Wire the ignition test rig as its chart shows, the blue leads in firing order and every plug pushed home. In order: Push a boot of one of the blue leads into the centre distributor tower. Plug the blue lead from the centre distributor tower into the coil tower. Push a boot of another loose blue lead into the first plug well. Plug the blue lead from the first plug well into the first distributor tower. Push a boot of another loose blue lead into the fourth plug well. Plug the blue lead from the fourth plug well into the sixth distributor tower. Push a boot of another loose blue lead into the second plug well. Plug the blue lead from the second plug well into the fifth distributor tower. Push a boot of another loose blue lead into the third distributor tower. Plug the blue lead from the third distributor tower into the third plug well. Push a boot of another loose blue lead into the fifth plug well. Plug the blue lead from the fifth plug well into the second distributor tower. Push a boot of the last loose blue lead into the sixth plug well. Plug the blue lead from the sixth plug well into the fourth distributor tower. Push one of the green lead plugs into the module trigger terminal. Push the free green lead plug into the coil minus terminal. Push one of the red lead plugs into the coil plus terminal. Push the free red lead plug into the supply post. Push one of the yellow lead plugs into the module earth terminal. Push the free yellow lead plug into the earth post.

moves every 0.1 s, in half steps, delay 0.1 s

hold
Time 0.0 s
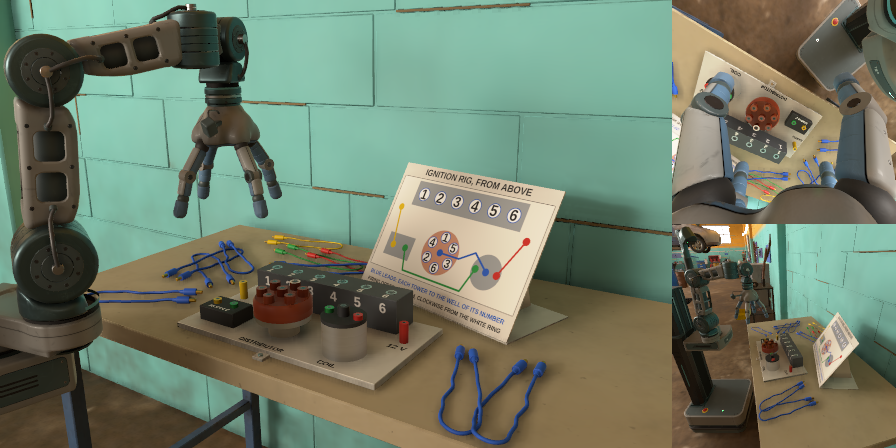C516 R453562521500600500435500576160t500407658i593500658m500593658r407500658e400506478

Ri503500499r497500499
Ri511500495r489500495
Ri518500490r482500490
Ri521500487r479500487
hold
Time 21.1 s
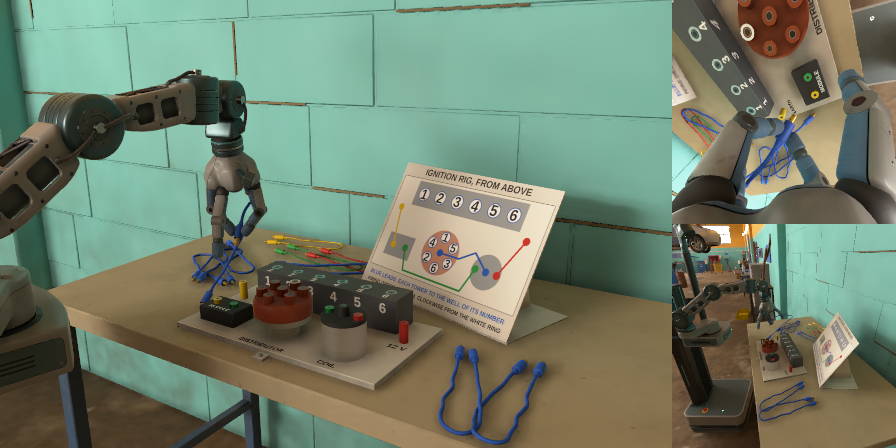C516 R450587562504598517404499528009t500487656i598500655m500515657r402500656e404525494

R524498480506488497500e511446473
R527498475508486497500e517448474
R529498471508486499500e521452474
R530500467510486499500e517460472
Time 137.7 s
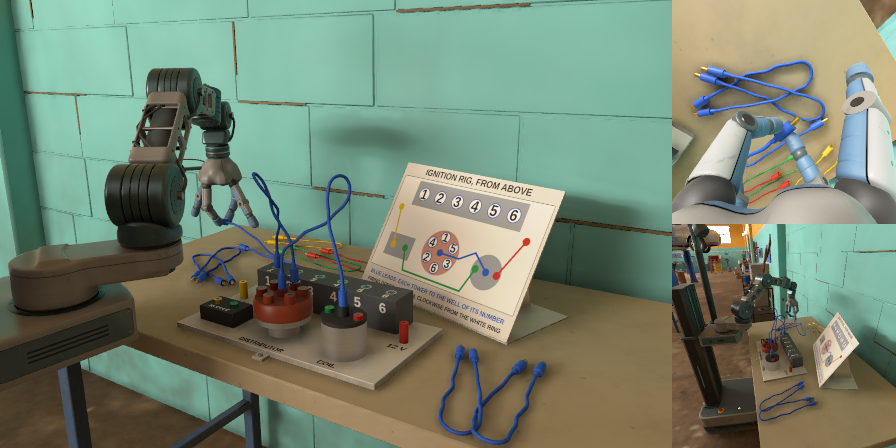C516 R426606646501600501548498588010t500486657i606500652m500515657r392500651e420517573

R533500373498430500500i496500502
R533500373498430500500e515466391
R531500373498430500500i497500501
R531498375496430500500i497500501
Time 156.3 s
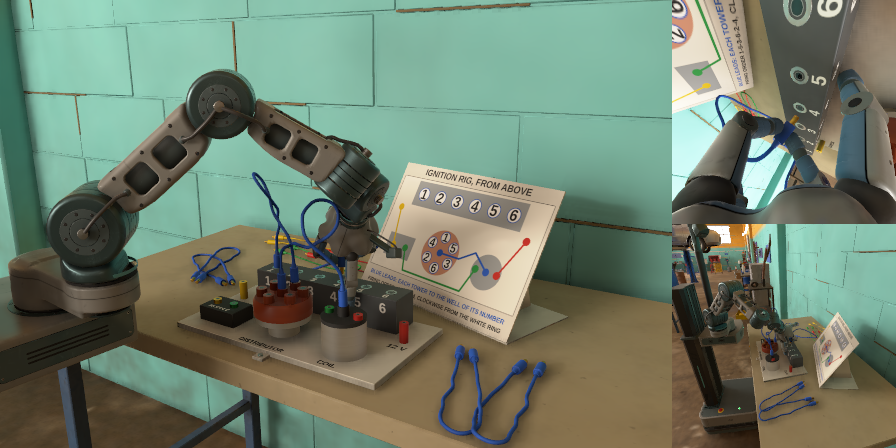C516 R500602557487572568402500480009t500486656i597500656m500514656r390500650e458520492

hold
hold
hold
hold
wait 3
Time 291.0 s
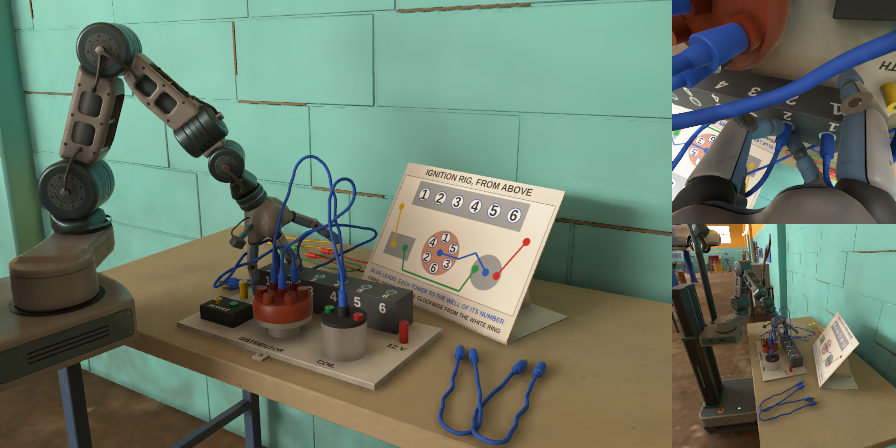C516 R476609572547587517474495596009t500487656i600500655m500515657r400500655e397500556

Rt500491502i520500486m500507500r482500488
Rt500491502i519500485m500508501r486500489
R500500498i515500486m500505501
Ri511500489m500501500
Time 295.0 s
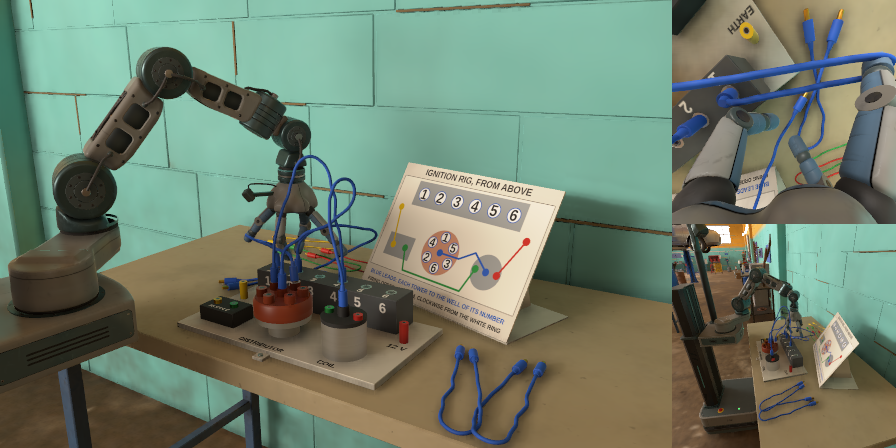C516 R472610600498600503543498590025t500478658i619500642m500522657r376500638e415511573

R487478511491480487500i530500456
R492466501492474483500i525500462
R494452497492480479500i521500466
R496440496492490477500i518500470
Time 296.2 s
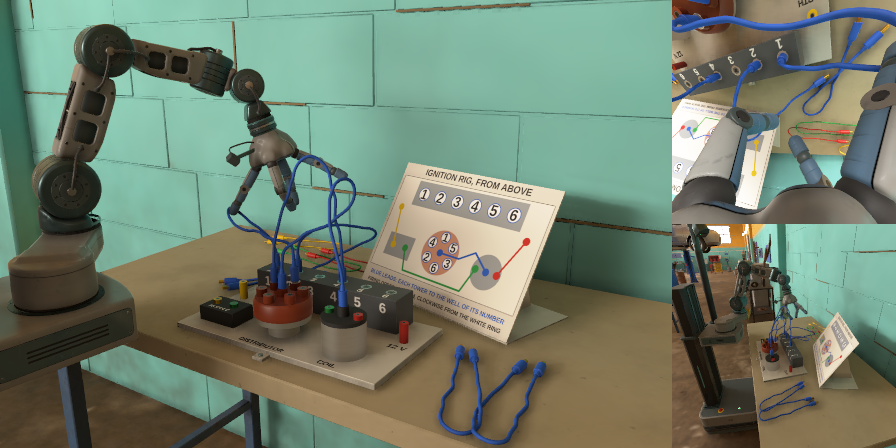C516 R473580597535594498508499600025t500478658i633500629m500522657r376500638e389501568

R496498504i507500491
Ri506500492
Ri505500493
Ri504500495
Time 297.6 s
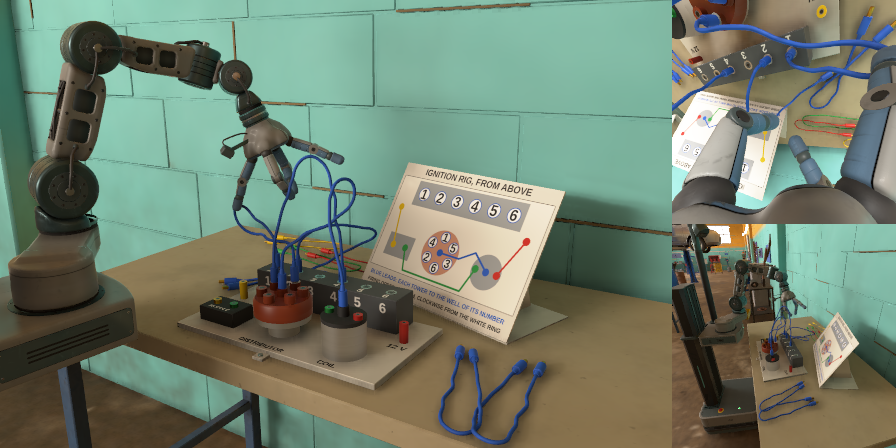C516 R473572595545589497508500600025t500478658i626500636m500522657r376500638e382499565

R496434479497504474500
R496434479497502474500i498500502
R496438479497502474500
R497450486496504479500
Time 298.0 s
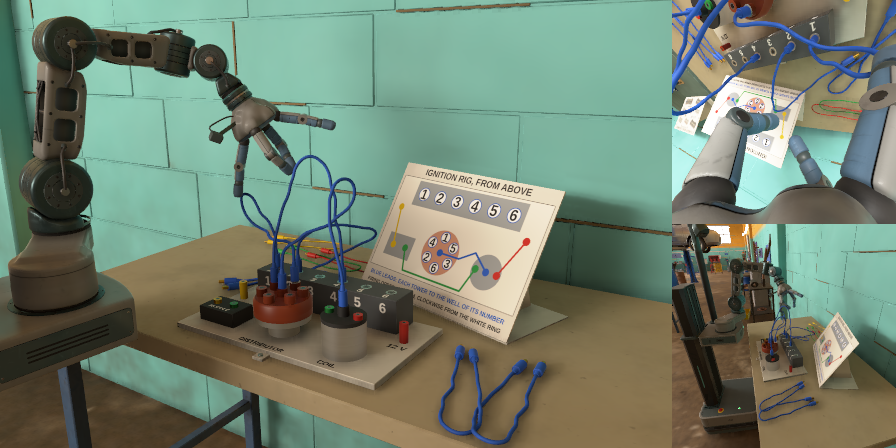C516 R472558591562579494510500600025t500478658i625500637m500522657r376500638e372497561

R499464490497504486500
R500482496499502492500
hold
hold
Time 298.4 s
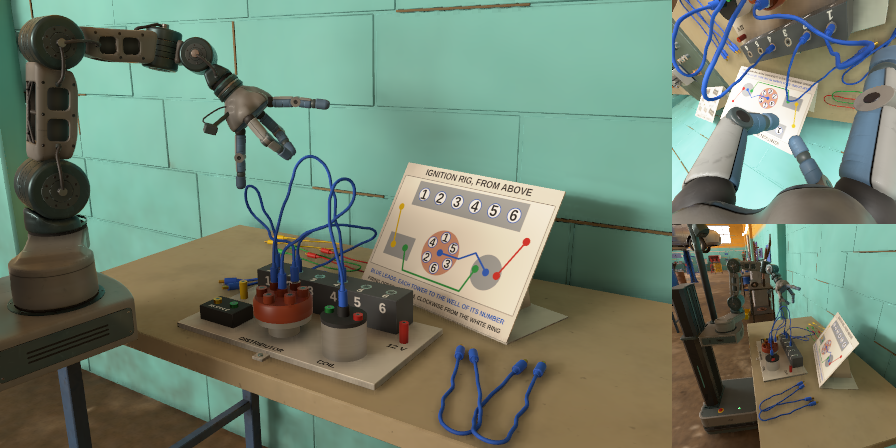C516 R472553589567574493511500599025t500478658i624500638m500522657r376500638e369497559

hold
hold
R500500516500502502500
R500504536501504508500
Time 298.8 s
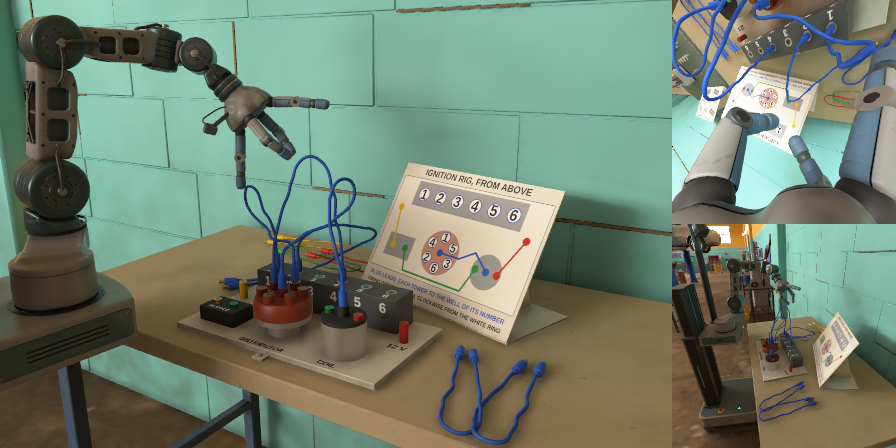C516 R472553590567574492512500599025t500478658i624500638m500522657r376500638e369497559

R502514561504508517500
R502526575506514523500
R496552572511522533500
R492578561516526542500
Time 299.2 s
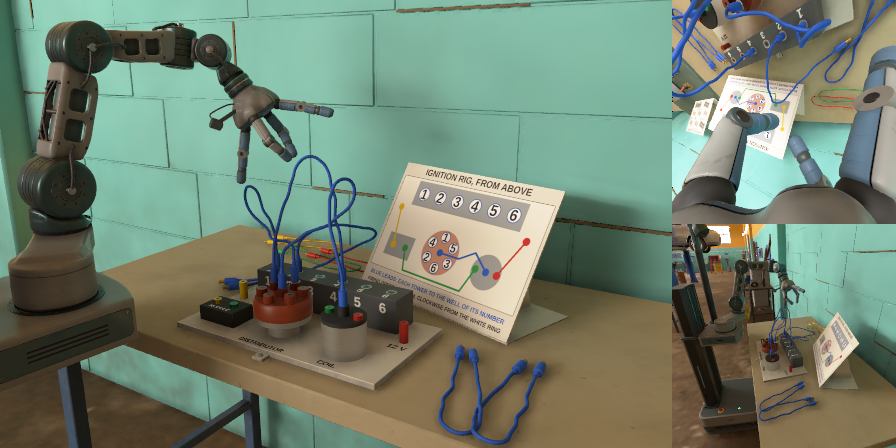C516 R471559604552585490522498597025t500478658i624500638m500522657r376500638e382500572

R491594543517528548500
R493602529517528548500e573536530
R497604512516526544500
R496604496514520538500
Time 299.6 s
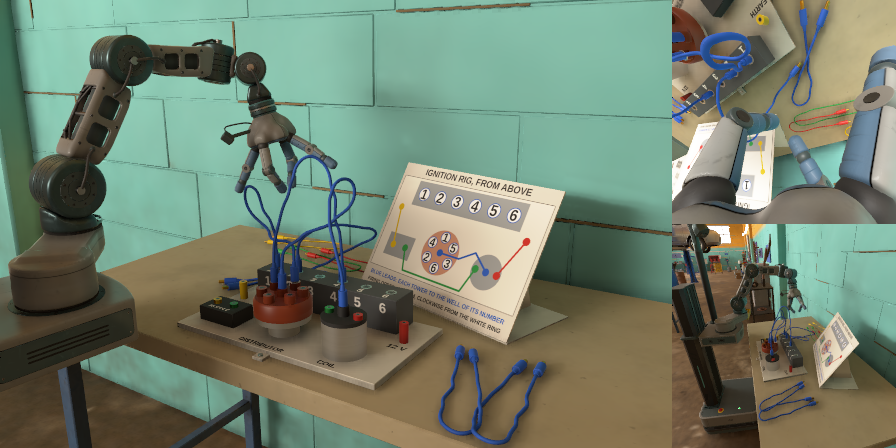C516 R469581612519598492543499590025t500478658i624500638m500522657r376500638e397508579

R502600478513514530500
R505598470514512524500
R505592472510508515500
R504584476507502507500
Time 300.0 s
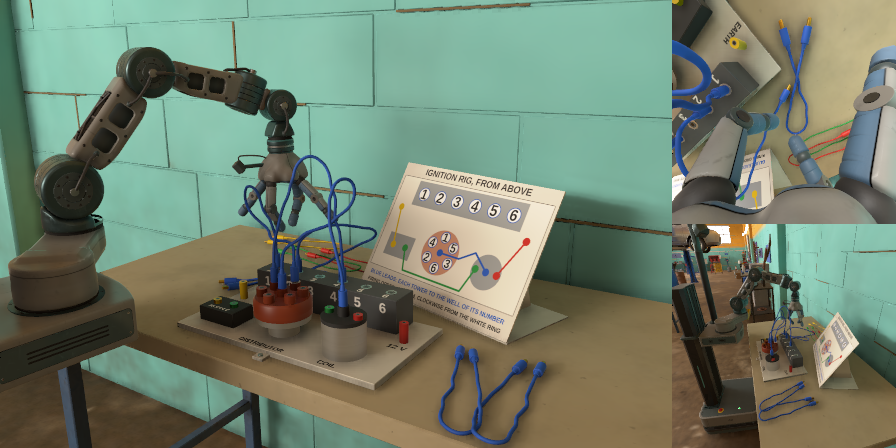C516 R469601607502600498551501586025t500478658i624500638m500522657r376500638e408512576

R504566484504500502500
R503544488
R501522494
hold
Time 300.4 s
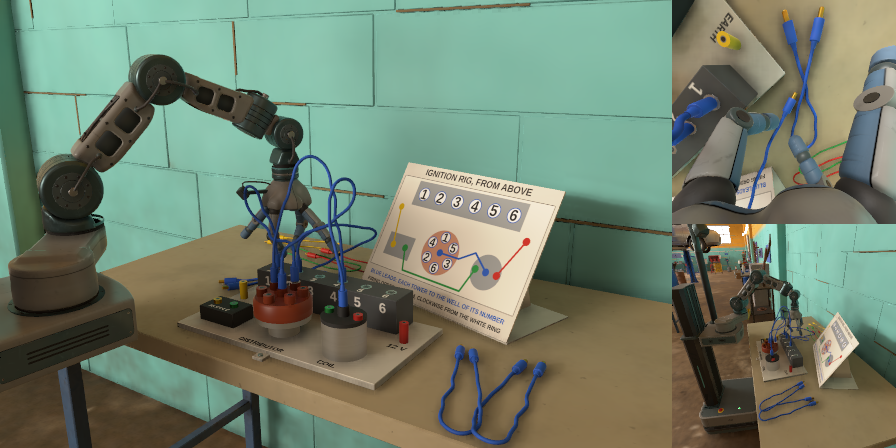C516 R470612605500600499551500586025t500478658i624500638m500522657r376500638e411515576

R500500500
hold
hold
hold
R496512500500484500500
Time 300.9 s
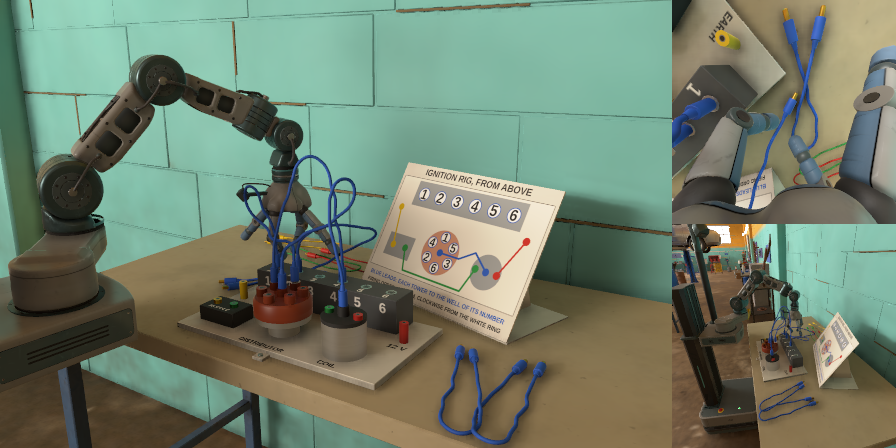C516 R470612605501600500551500586025t500478658i624500638m500522657r376500638e411515576

R492528499500464500500
R488544499502440500500e502516502
R484554498502428502500
R486552501500442500500
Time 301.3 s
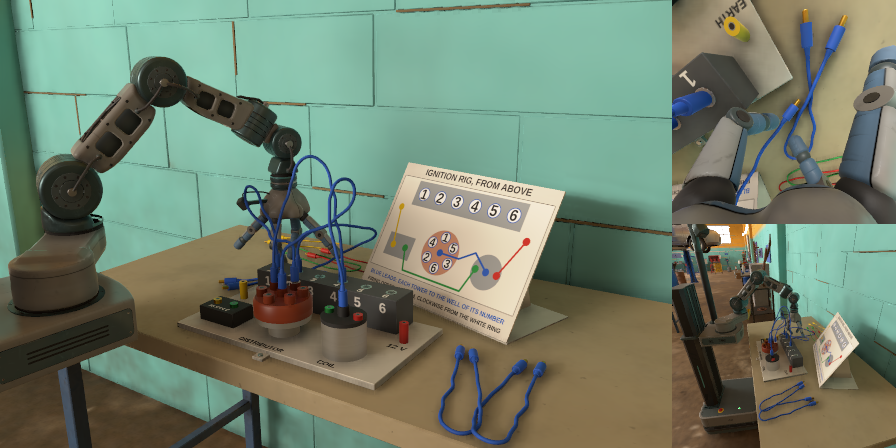C516 R468619605500600501521499598025t500478658i624500638m500522657r376500638e412518577

R492544499500466500500t500499500
R494538495500486500500
R495536491t500497500
R497524494504504500500t500496500
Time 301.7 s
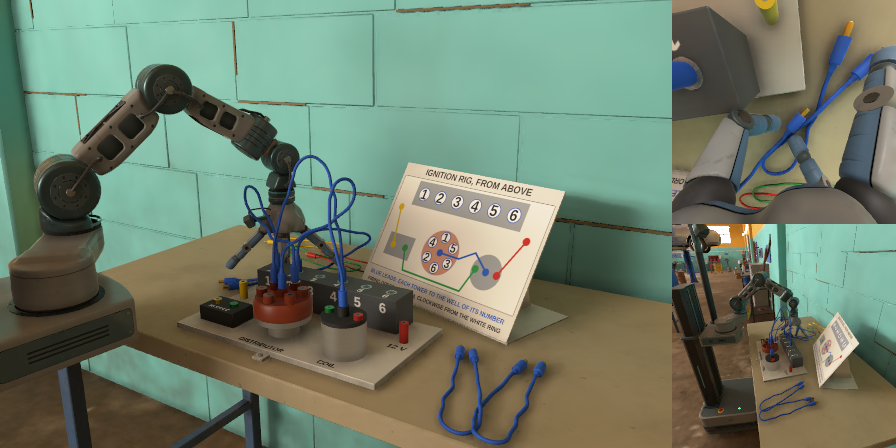C516 R467627606500600499496501600022t500481657i624500638m500522657r376500638e414521579

R496516496t500495501
R498512498
R498510500t500495501m500501501
R498510500t500496501
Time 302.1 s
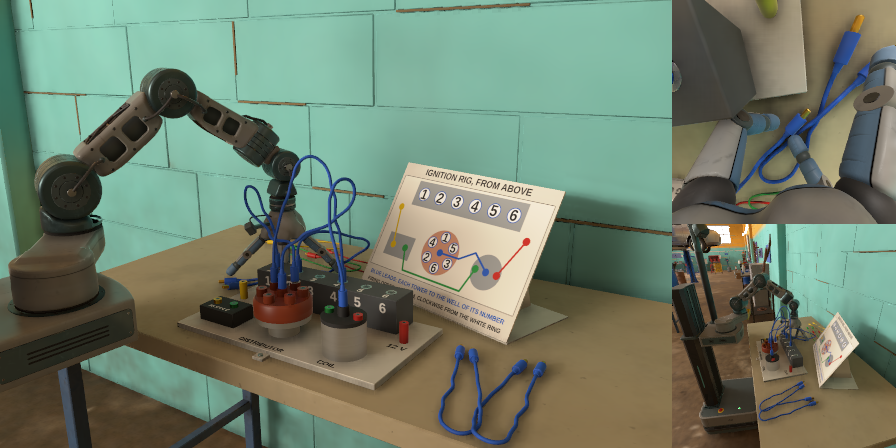C516 R467629607500600500496500600024t500478657i624500638m500520656r376500638e415522580

hold
Rt500499501m500504503
Rm500505503
hold
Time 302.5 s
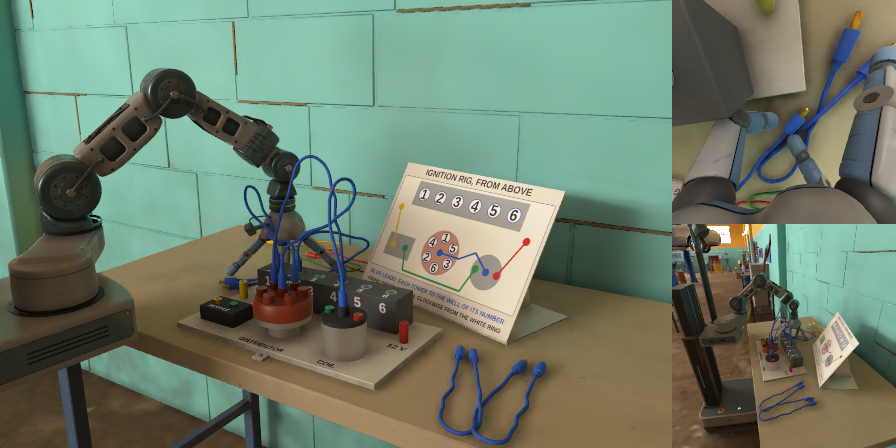C516 R467629607500600501497499600024t500476658i624500638m500519656r376500638e415522579

Rt500501500m500506504
hold
Rt500501499m500507503
R498508498t500501499m500508503
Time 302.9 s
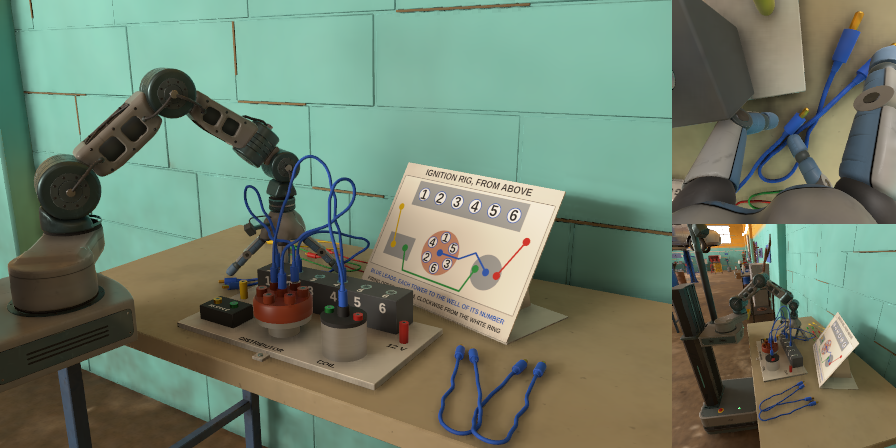C516 R467629607500600501497499600023t500477658i624500638m500519657r376500638e415521579

R494506499498504500500
R490504499m500509504
R484504500498504500500
R480504502498506502500m500510504
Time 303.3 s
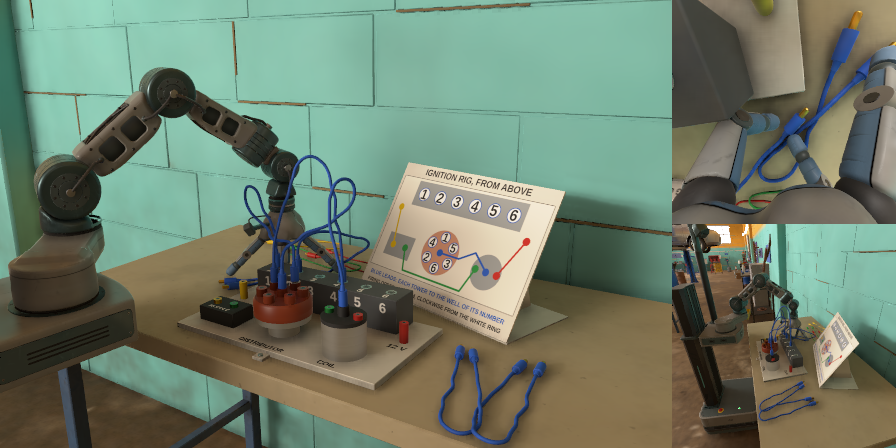C516 R467629607500600501498499600022t500479657i624500638m500520656r376500638e415521579

R478508502
R480510500t500497501
R482510498500504500500m500510504
hold
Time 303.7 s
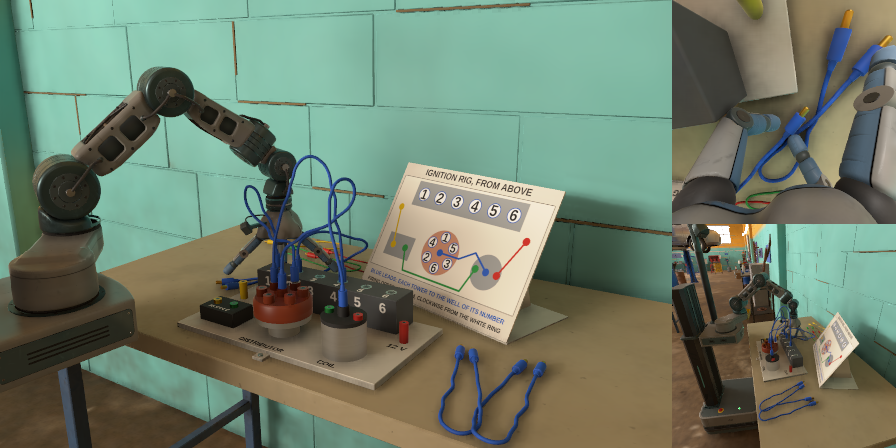C516 R464629608500600500499500600022t500480657i624500638m500520657r376500638e413521580

Rt500497501
Rt500497501m500511504
Rt500496501
hold
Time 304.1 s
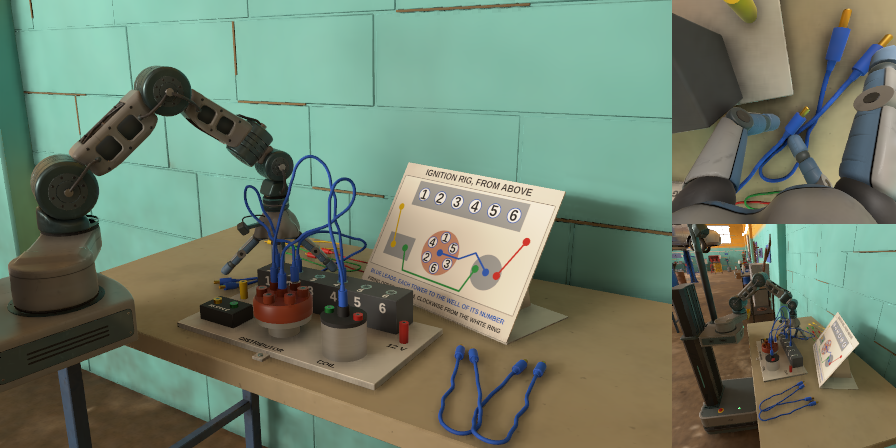C516 R464629608501600501499499600023t500479657i624500638m500521657r376500638e413520580

Rm500512504
hold
R494508495
R498502500
R500496504m500512505
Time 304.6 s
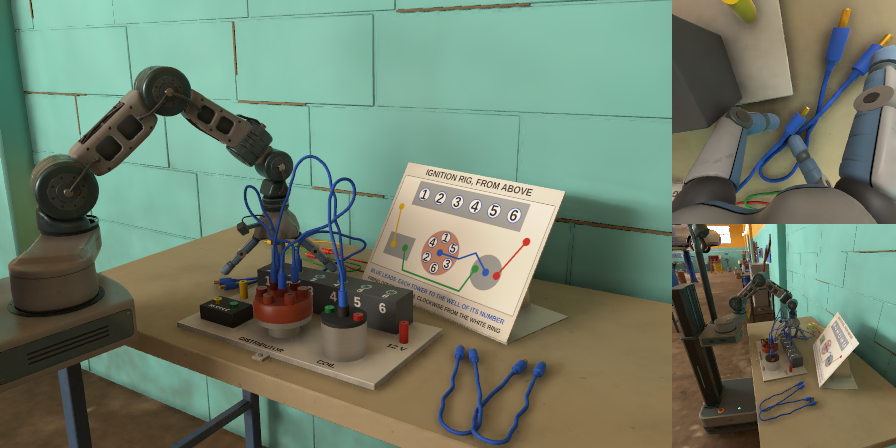C516 R463629608501600501500499600024t500478658i624500638m500521657r376500638e412520580

R503496514m500512504
R501498524m500509503
R499498526t500502499m500505501
R499496524m500503501
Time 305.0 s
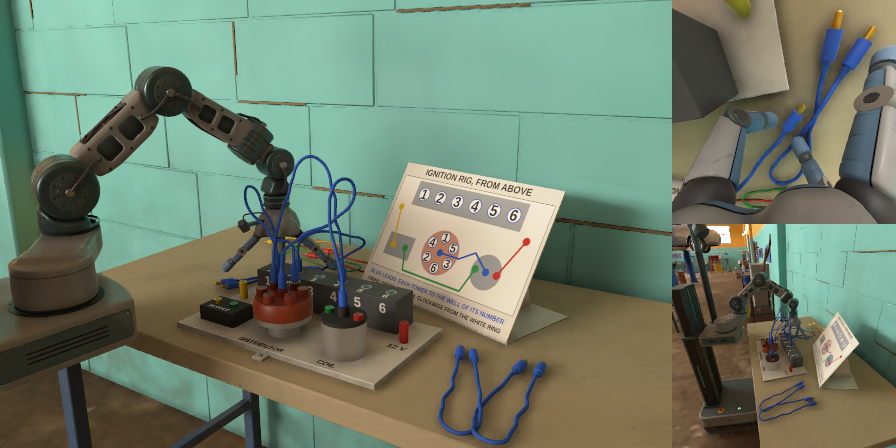C516 R463628611500600500500500600034t500475658i624500638m500529660r376500638e413521581

R501486512m500501500
R502480498t500501500m500498500
R501484494t500501500m500493497
Rm500492497
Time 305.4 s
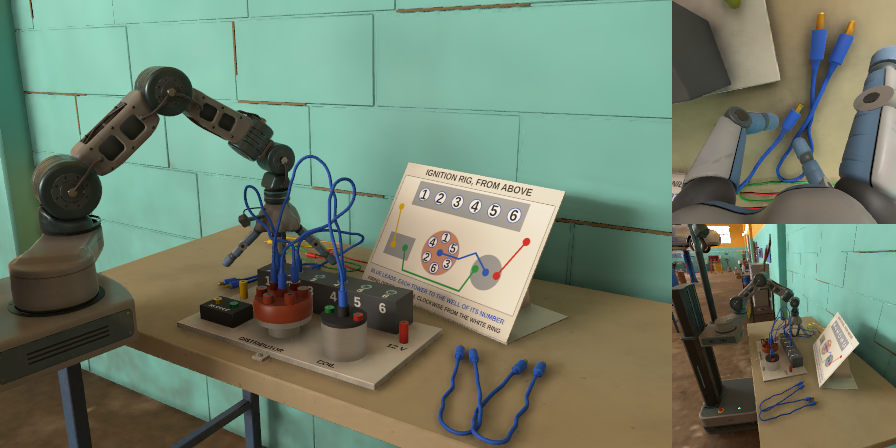C516 R464625613500600500500500600034t500477657i624500638m500530660r376500638e412520582

R500500500
Rm500496499
hold
hold
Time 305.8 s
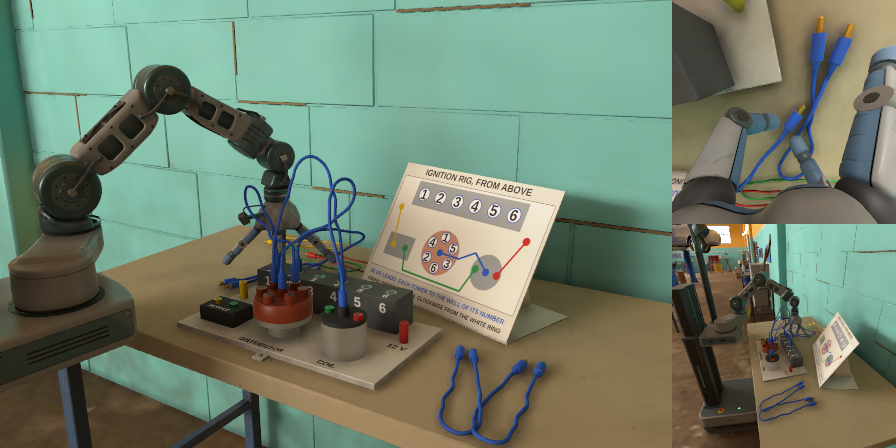C516 R464624613500600500500500600025t500478657i624500638m500522658r376500638e412520581

R494500501500484500500
R487500505500468500500
R483508506500458500500
R483518506500458500500
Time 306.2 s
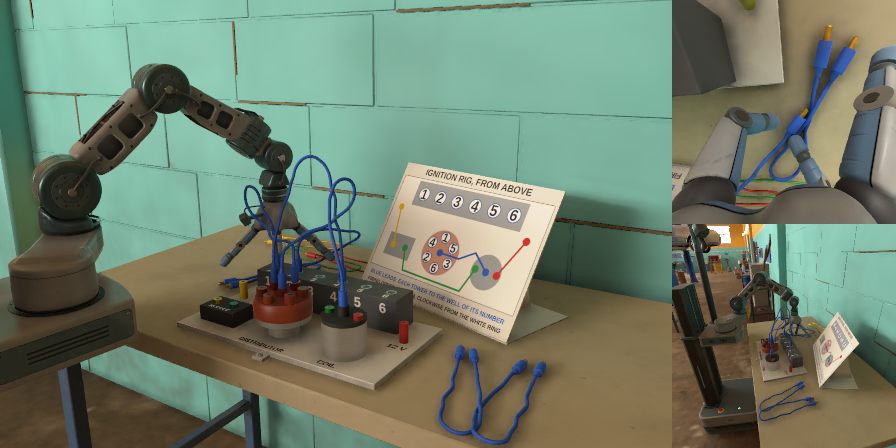C516 R462625614500600500485500599025t500478657i624500638m500522658r376500638e411519582

R489524505500472500500e499516508
R496520502
R498512500
R500508498
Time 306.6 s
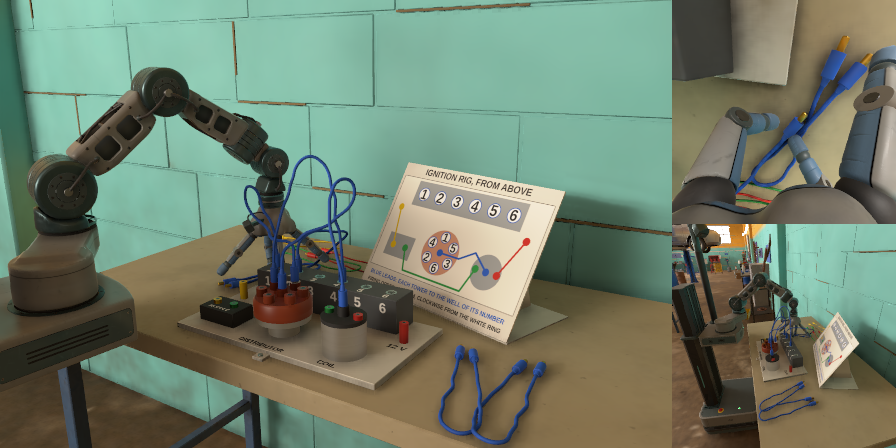C516 R460628615500600501469499595024t500478657i624500638m500521657r376500638e411521583

Rm500502501
hold
Rr500500501
hold
Rm500503502
hold
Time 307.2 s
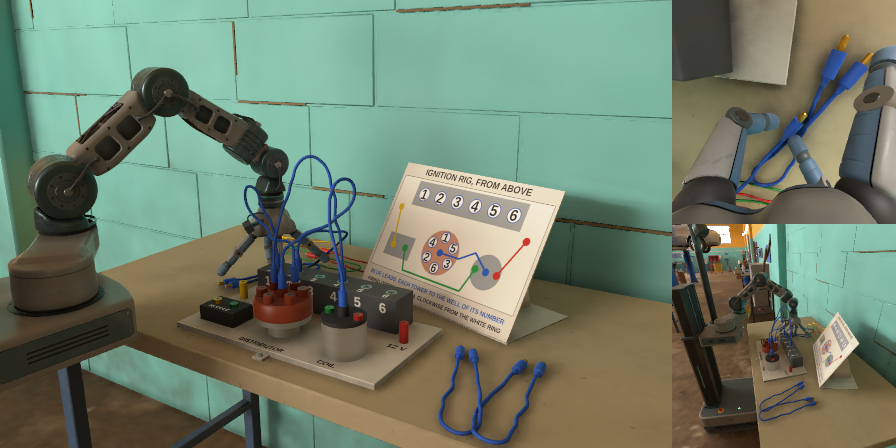C516 R460628615500600501469499595024t500478657i624500638m500521657r376500638e411521583

hold
R500502496m500504502
R503496494
R505496486
R506498479
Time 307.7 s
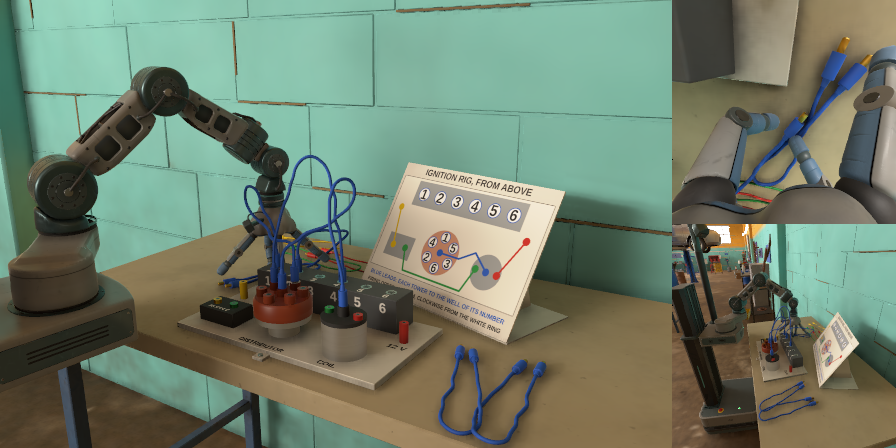C516 R460627614500600501469499595027t500478657i624500638m500524658r376500638e411521582

R507498475
R506496479m500499500
R503486492
R500480504m500498499
